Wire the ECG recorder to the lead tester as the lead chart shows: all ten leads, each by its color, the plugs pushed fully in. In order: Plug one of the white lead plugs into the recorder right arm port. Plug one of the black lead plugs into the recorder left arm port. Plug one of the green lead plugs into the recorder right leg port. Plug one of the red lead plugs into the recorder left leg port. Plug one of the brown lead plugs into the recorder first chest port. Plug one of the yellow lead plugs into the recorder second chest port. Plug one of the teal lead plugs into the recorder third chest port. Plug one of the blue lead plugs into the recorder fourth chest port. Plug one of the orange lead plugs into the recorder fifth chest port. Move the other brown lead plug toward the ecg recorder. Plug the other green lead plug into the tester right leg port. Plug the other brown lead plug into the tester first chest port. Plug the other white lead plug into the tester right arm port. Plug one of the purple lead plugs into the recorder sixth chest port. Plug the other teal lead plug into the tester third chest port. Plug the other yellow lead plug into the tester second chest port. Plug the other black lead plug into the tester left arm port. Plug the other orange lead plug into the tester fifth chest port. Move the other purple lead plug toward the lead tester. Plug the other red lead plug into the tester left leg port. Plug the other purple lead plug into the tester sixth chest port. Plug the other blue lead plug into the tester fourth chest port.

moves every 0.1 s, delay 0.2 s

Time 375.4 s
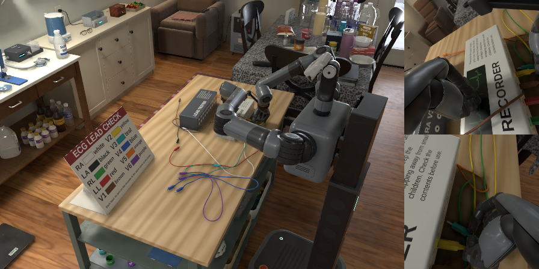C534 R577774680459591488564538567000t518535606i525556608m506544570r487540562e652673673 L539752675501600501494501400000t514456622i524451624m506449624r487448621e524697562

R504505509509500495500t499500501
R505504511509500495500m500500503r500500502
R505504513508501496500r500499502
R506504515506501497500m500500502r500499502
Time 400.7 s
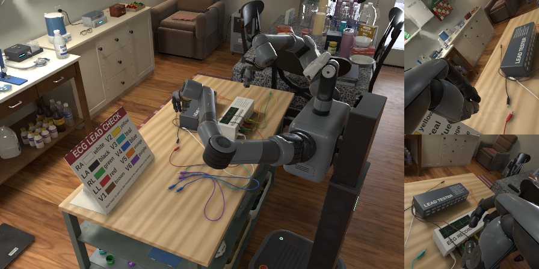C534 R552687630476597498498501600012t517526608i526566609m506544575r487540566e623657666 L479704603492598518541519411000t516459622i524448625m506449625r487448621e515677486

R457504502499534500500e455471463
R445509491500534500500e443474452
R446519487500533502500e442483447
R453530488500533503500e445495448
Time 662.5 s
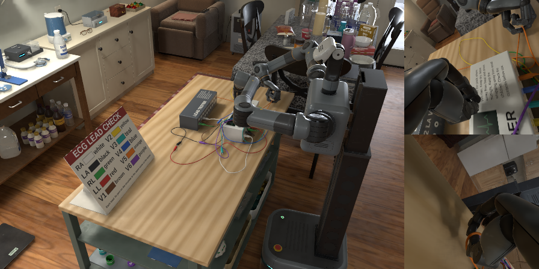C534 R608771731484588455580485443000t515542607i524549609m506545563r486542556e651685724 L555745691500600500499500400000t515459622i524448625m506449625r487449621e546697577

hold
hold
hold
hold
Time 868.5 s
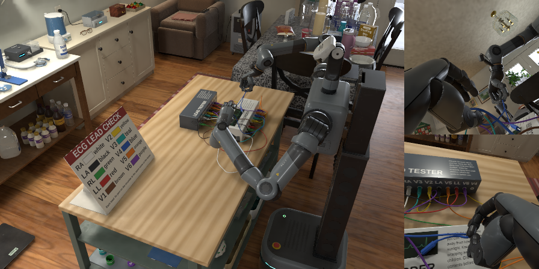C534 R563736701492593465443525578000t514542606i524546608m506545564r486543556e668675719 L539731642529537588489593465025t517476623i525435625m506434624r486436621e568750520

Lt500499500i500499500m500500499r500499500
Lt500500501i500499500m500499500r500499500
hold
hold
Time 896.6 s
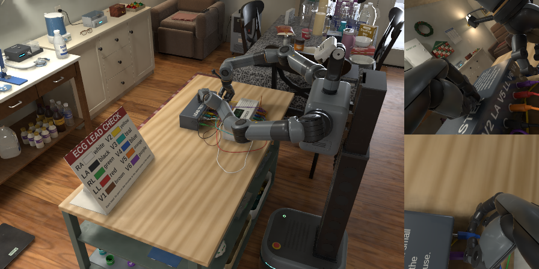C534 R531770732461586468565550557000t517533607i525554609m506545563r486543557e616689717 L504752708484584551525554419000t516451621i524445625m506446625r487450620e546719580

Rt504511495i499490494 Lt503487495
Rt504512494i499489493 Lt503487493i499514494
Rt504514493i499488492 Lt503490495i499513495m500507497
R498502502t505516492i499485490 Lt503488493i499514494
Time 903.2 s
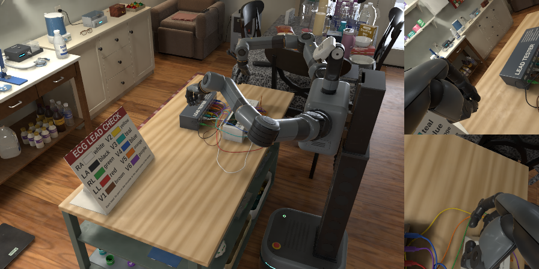C534 R553739730462586468565550557011t517527608i526566609m506544575r487540567e642673721 L494704617488598516559520422000t516456621i524446625m506448625r487448621e554672510

L528491478
L534489473
L537488470
L538487469
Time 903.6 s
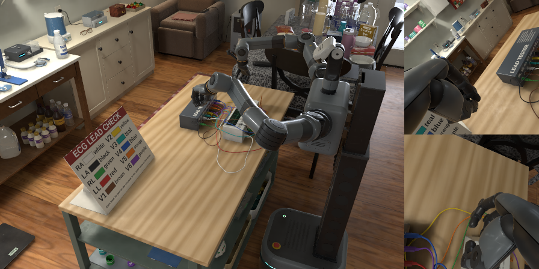C534 R553739731462586467565550557011t517527608i526566609m506544575r487540567e642673721 L503701611487598516559521422000t516456621i524446625m506448625r487448621e561671502

L537488471
L527492479
L515496488
L508498494
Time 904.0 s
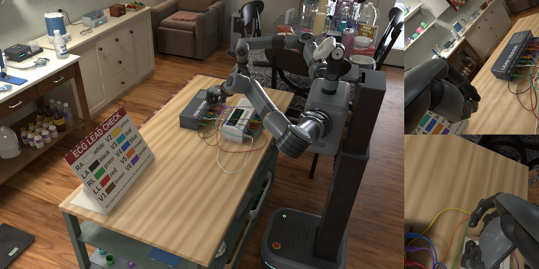C534 R553739730462586467565550557011t517527608i526566609m506544575r487540567e642673721 L519696598487598516559521422000t516456621i524446625m506448625r487448621e578670490

L507498495
L508497494
L509496492
L508496492e515497495
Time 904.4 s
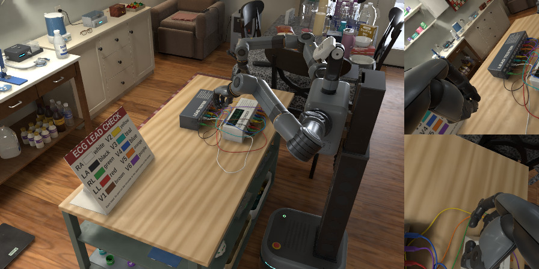C534 R553739731462586467565550557011t517527608i526566609m506544575r487540567e642673721 L524695594487598516559520422000t516456621i524446625m506448625r487448621e585671488

L507497492e520491497
L509497491501499499500e530483500
L512496490500500500500e539476504
L514496491e541473509
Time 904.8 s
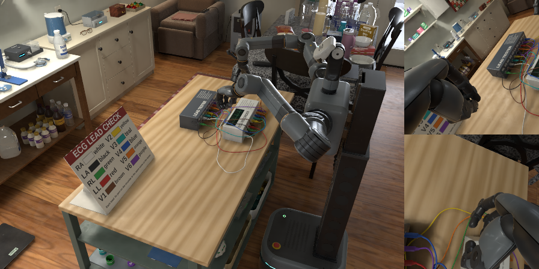C534 R553739730462586468565550557011t517527608i526566609m506544575r487540567e642673721 L528693590487598516559521422000t516456621i524446625m506448625r487448621e591669486

L513496492i500502499e535479510
L510496493e528485509
L505498496e516492505
hold
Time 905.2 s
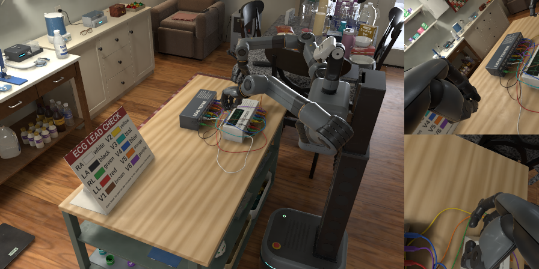C534 R553739730462586468565550557011t517527608i526566609m506544575r487540567e642673721 L533692587487598516559521422000t516456621i524446625m506448625r487448621e608659489

hold
hold
Li500501500
hold
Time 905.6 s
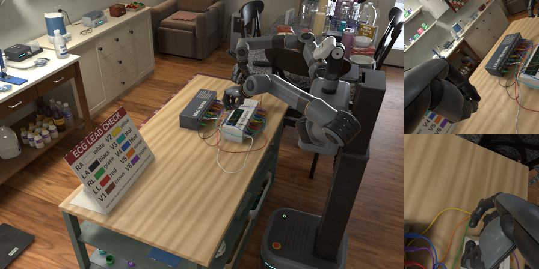C534 R553739730462587468565550557011t517527608i526566609m506544575r487540567e642673721 L534691585487598516559521422000t516456621i524446625m506448625r487448621e612657491

hold
hold
hold
hold
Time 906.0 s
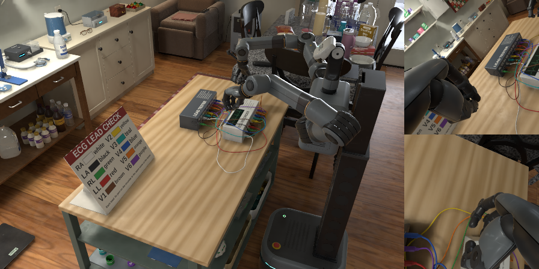C534 R553739730462586468565550557011t517527608i526566609m506544575r487540567e642673721 L535691585487598516559521422000t516456621i524446625m506448625r487448621e612657490

hold
hold
hold
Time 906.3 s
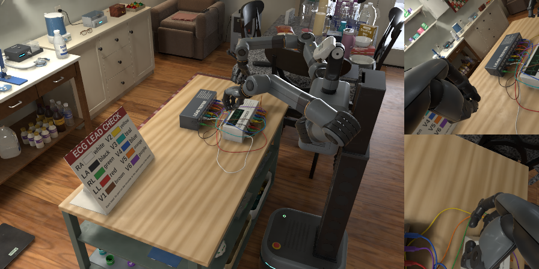C534 R553739730462586468565550557011t517527608i526566609m506544575r487540567e642673721 L534691585487598516559521422000t516456621i524446625m506448625r487448621e612657490

hold
Li500502499
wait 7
Lm500501499
hold
hold
hold
hold
hold
Li500501500
done
